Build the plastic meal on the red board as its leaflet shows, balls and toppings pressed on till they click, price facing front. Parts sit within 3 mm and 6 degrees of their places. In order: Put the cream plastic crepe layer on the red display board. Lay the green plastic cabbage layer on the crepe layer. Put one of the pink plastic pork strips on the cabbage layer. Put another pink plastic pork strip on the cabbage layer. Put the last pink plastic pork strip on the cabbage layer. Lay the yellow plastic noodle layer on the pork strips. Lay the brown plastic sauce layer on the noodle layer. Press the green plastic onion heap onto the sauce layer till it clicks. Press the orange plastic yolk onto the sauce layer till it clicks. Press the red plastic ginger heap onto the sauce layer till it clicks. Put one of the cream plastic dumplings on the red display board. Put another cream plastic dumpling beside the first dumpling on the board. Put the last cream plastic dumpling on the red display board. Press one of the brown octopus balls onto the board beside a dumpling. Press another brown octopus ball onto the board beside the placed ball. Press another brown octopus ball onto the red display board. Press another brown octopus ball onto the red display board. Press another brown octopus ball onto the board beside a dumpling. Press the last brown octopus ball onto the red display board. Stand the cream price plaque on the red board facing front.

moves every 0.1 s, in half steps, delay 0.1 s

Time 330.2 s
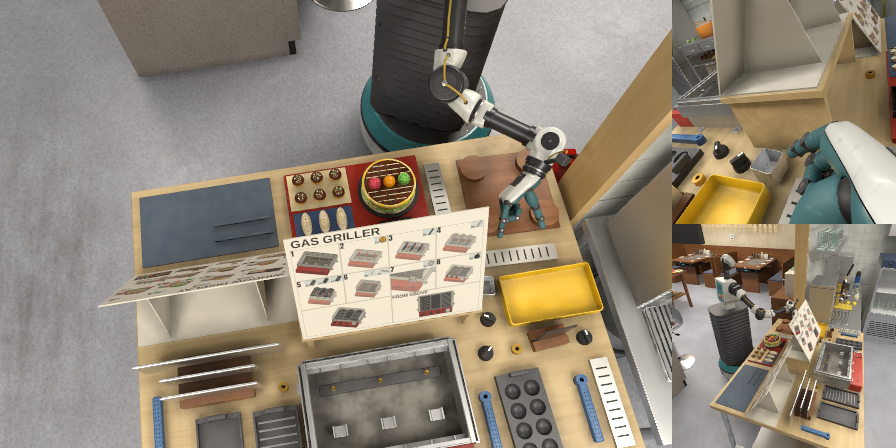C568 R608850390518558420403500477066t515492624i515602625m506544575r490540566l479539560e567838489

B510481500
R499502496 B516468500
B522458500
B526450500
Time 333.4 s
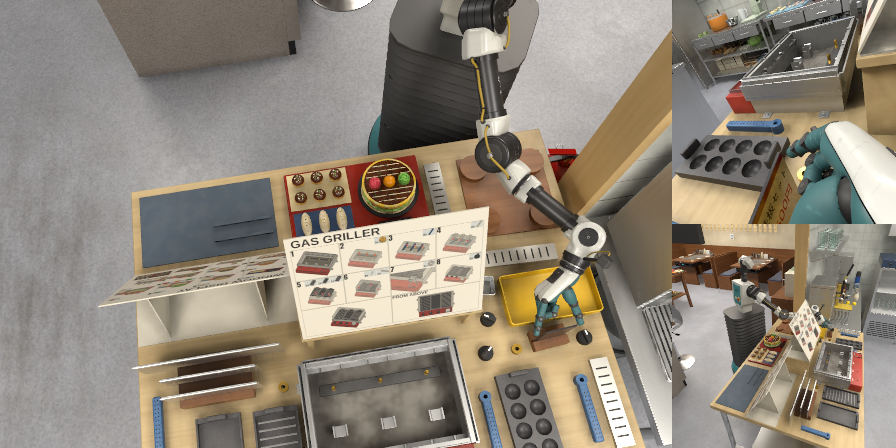C568 R626858329519558421403500476066t515492624i515602625m506544575r490540566l479539560e598841440

R505510483
R503504490
hold
R497496503
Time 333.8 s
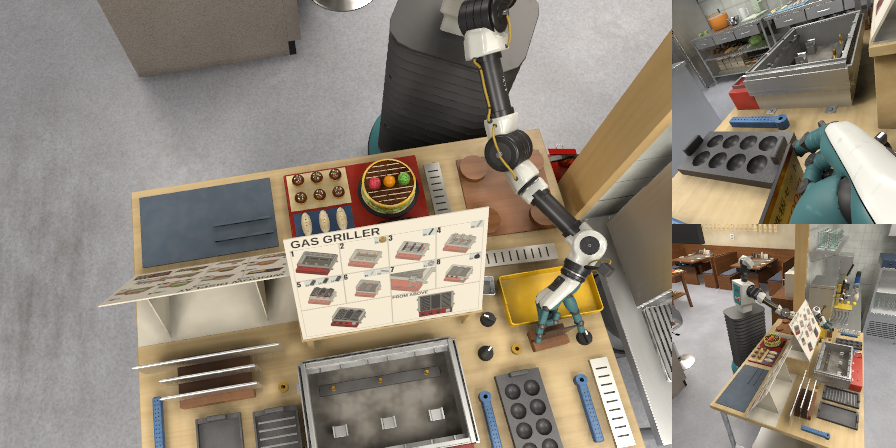C568 R627860326519557420403499476066t515492624i515602625m506544575r490540566l479539560e602839440

Rt501506500i500493500
hold
Rt500505500i500495500
Rt500505500i500494500
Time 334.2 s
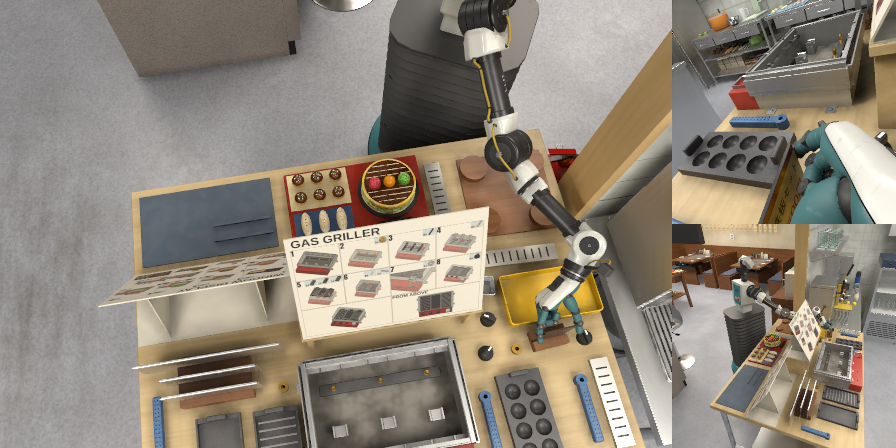C568 R626860326519557420403500476056t515498624i515595625m506544575r490540566l479539560e602839440

Rt500506500i500494500
Rt500506500i500494500
Rt500502500i500498500
Rt500505501i500494501m500500498r500500499l500500499
Rt500510501i500489501m500500497r500500497l501500497
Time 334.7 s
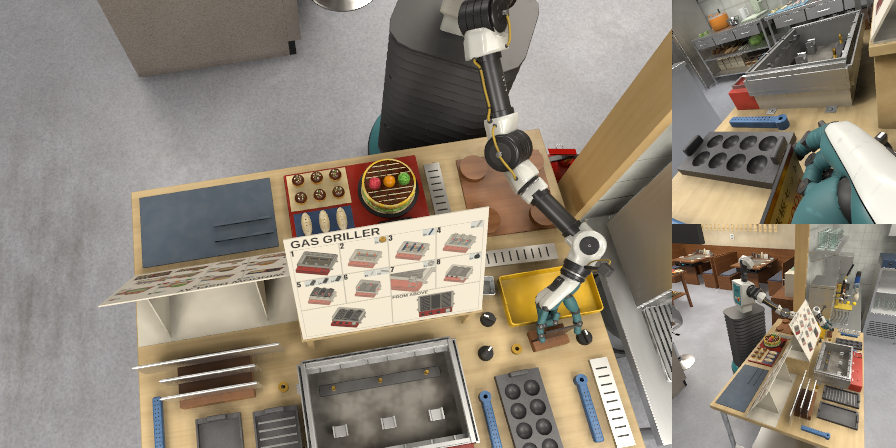C568 R626860326519557420403500476050t515502624i515589625m506544574r490540566l479539560e602839440

Rt500511501m500500497
Rt500511500m500500497r500500497l501501497
Rm500500497r500500497l501500497
Rm500500497r500500497l500500498
Ri501490500m500500497r500500497l500500498
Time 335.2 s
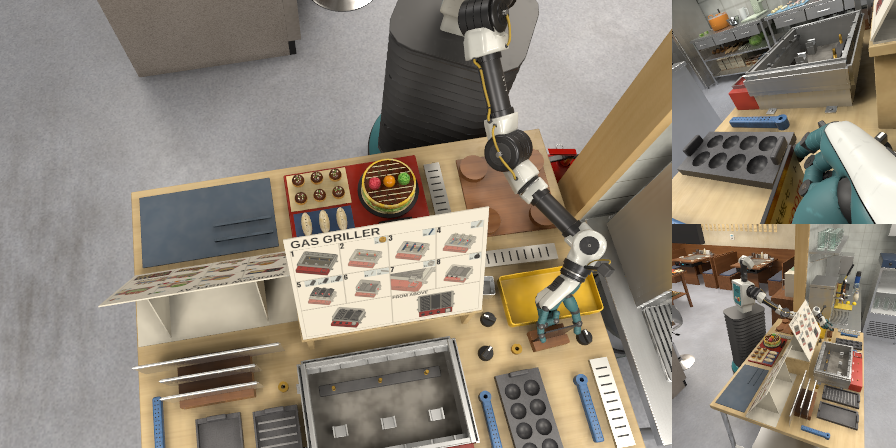C568 R626860326519557420403500476048t515503624i515588626m506544569r490540561l479539555e602839440

hold
Rm500500497r500501497l500501498
hold
Rm500500497l500501498
R497494505m500501498r499501499
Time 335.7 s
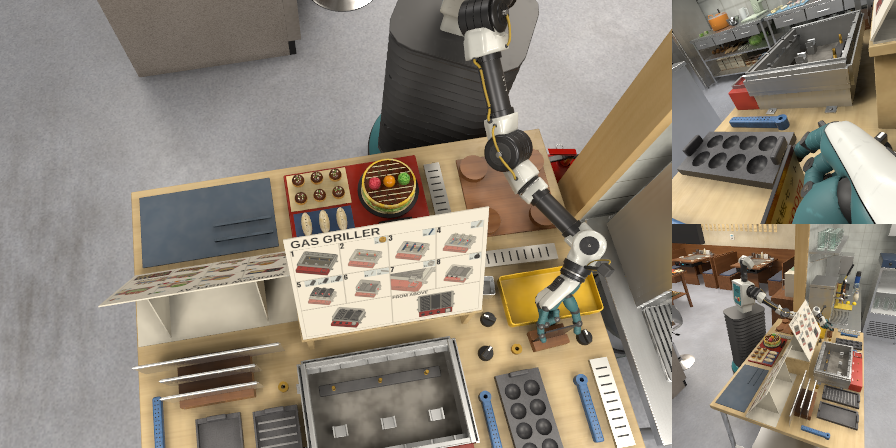C568 R626860326519557420403500476048t515503624i515587625m506544565r491541558l479540552e602839440

hold
hold
Rm500501499r500501499l500501499
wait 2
R499488504
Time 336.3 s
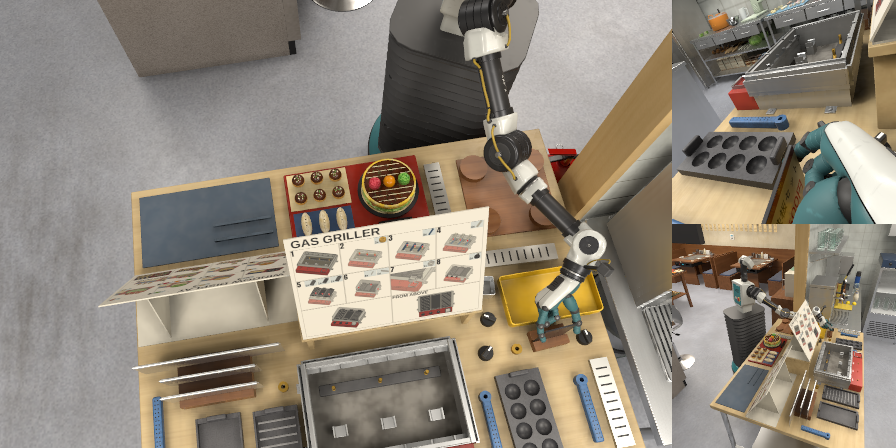C568 R626860326519557420403500476049t515503624i515587625m506546563r490542556l478542551e602839440

R499482504
R499478504
R499478504
R499478504
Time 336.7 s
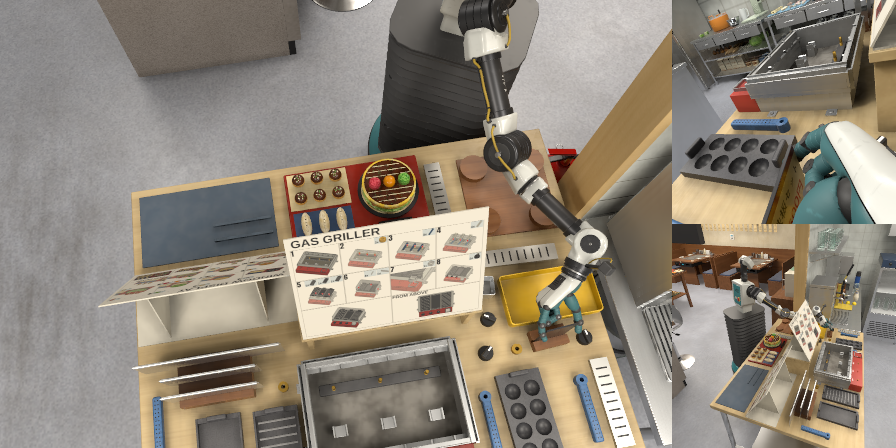C568 R626857326519557420403500476049t515503624i515587625m506546563r490542556l478542551e602838440

R499476504
R499470504
R497466503
R492462508
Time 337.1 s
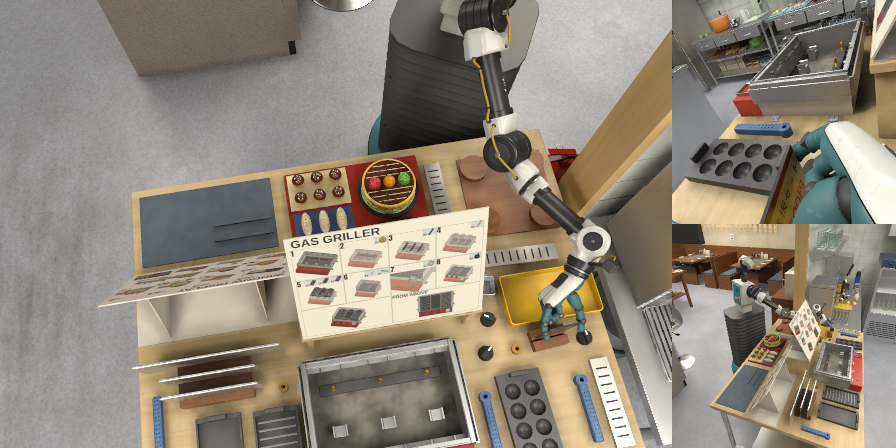C568 R626852326519557420403500476049t515503624i515587625m506546563r490542556l478542551e601837439

R486460513
R473460522
R464464528
R456466532
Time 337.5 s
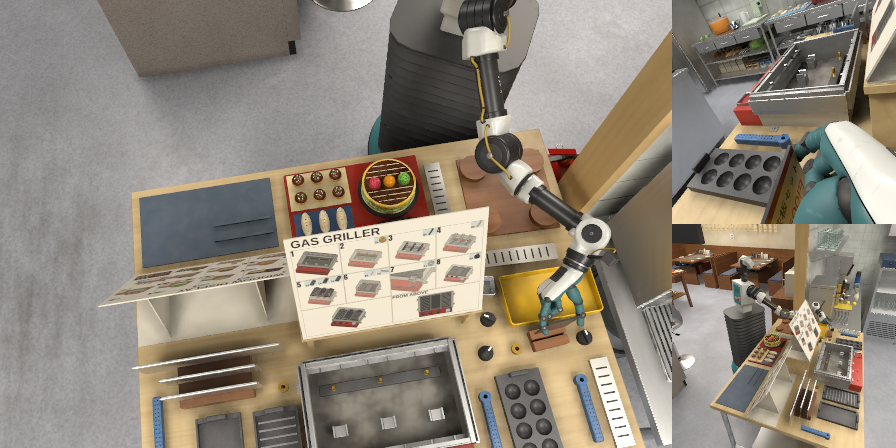C568 R622845330519557420403500476049t515503624i515587625m506546563r490542556l478542551e592838437

R458468532
R475478522t502511501r500501500
R491490512
hold
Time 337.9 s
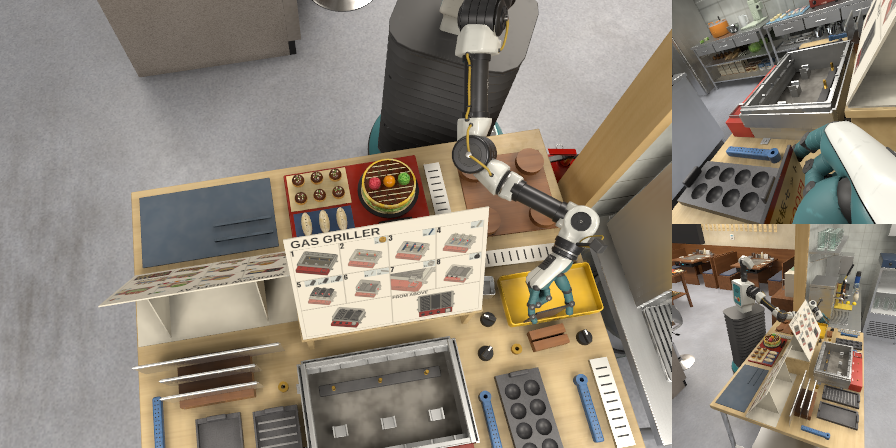C568 R617842334519557420403500476049t516503624i515587625m506546563r490543556l478542551e580836435

hold
hold
hold
hold
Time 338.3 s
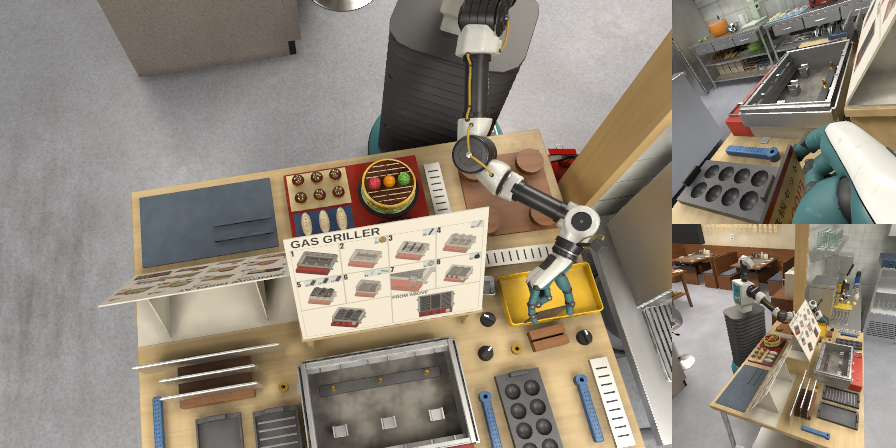C568 R617842334519557420403500476049t516503624i515587625m506546563r490543556l478542551e580836435

B497504500
B491512500
B485522500
B480530499
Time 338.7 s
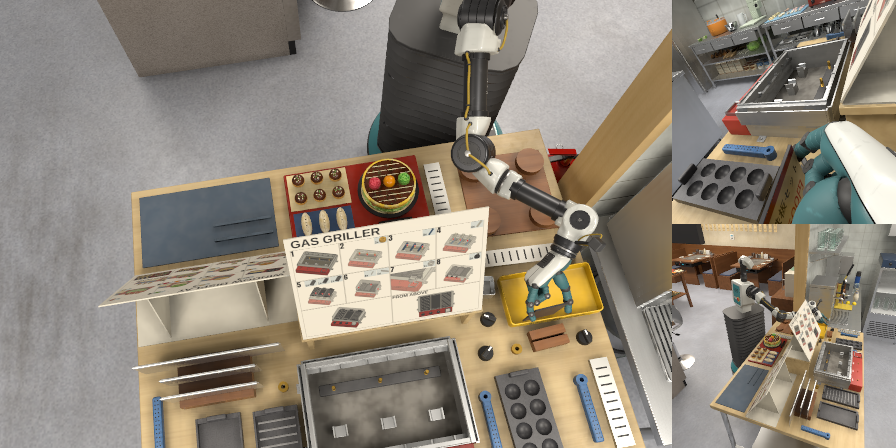C568 R615843338519558421403500477049t516503624i515587625m506546563r490543556l478542551e578835441

Rt500511500i500491500 B475537499
B470544499
B467548499
B465550499
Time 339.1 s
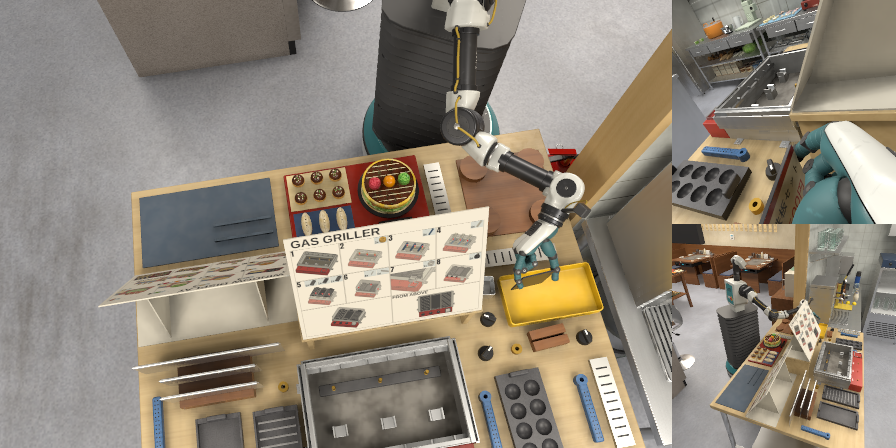C568 R609842360519557420403499477049t516503624i515587625m506546563r490543556l478542551e572835462

R498496501 B464551499
B464552499
B466550499
B469546500
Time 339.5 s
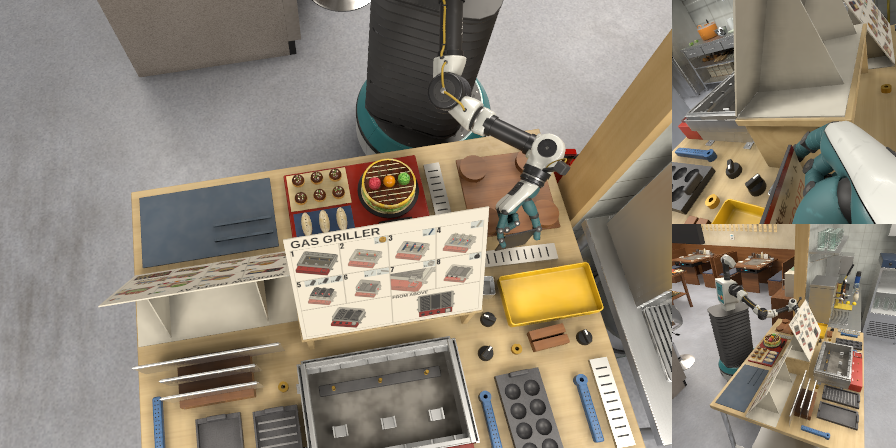C568 R602841386519557420403500477049t516503624i515587625m506546563r490543556l478542551e566835488

B472541500
B477534499
B482526499
B487518500
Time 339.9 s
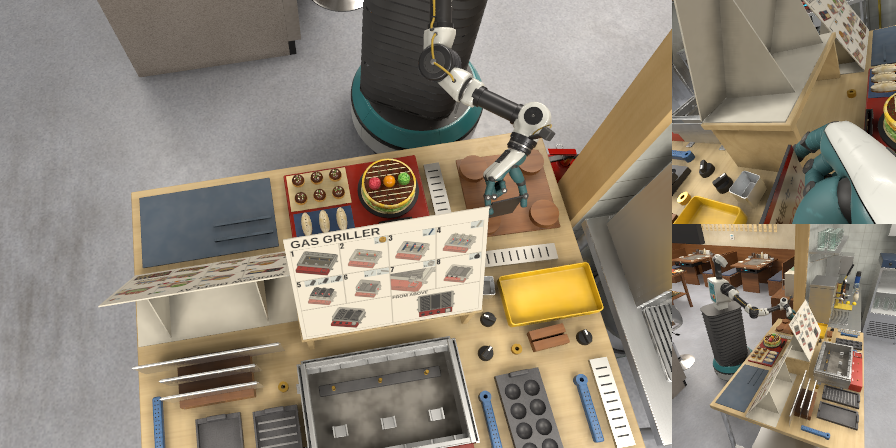C568 R596841404519557420403500477049t516503624i515587625m506546563r490543556l478542551e561835506

Rt499510501 B494509500
B495500495
B488493484
B478488471
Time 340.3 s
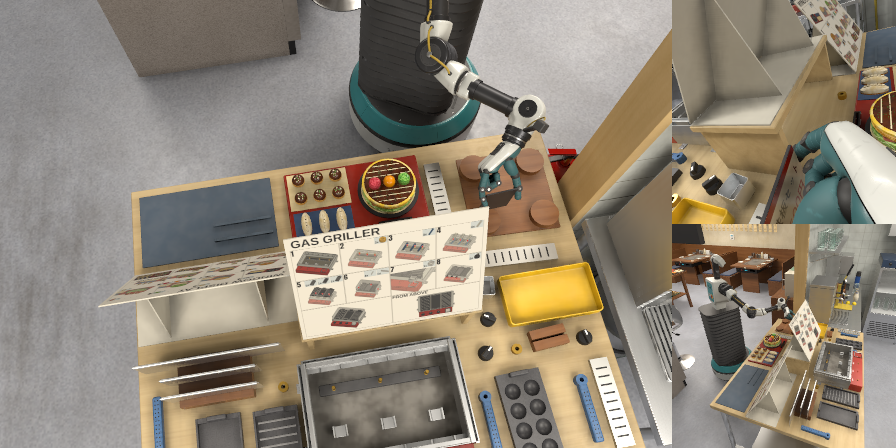C568 R591842405516558420402499479049t514502624i515587625m506546563r490543556l478542551e556836508

B470484460
B465482454
B466483456
B471485462
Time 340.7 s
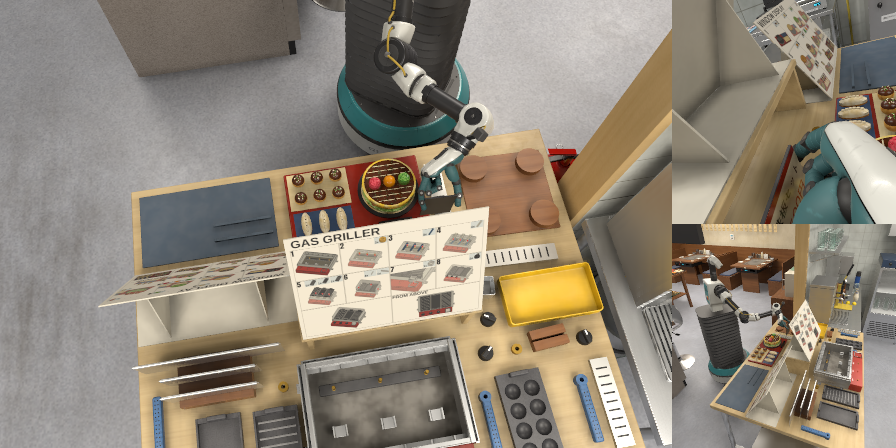C568 R545842403507557418400500492049t514502624i515587625m506546563r490543556l478542551e525835510

B480489473
Rt502511500 B490494486
hold
hold
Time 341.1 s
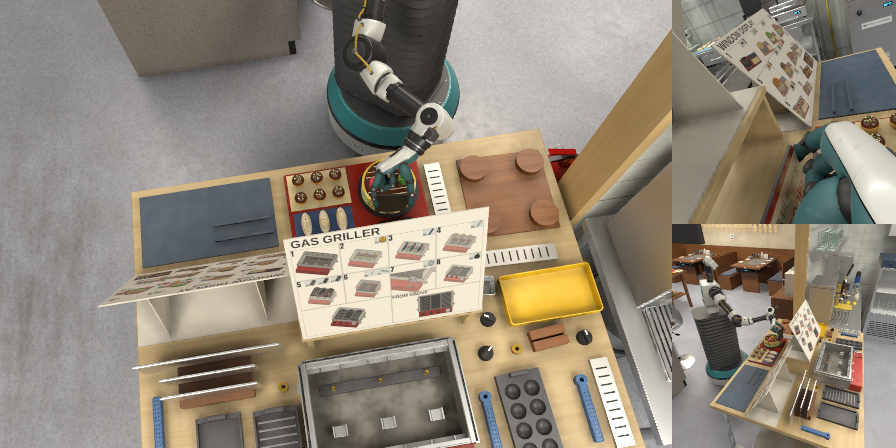C568 R528842404503557418400500496049t515503624i515587625m506546563r490543556l478542551e514836511

hold
hold
hold
hold
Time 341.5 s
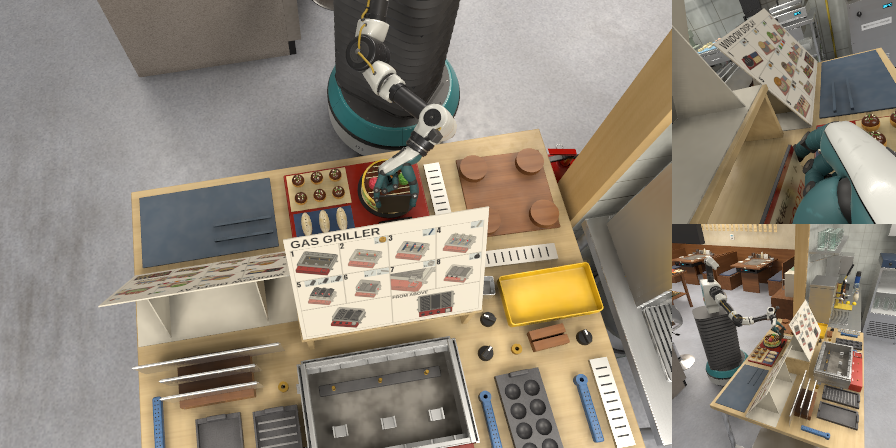C568 R529842404503557418400500497048t515503624i515587625m506546563r490543556l478542551e514835511

hold
hold
R506506500499496504500
R512518493498490508500
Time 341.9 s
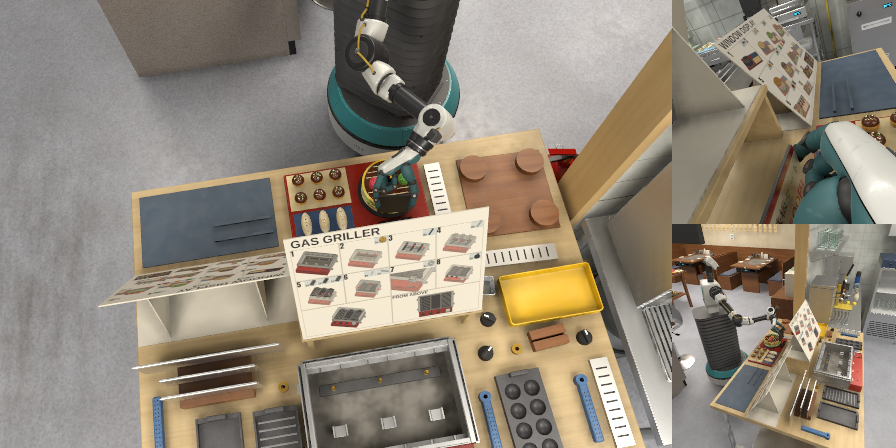C568 R529842404503557418400499496048t516503624i515587625m506546563r490543556l478542551e514836511

R520530489494486513500
R522532487494484515500
R520528489497486512500
R514516493498490508500
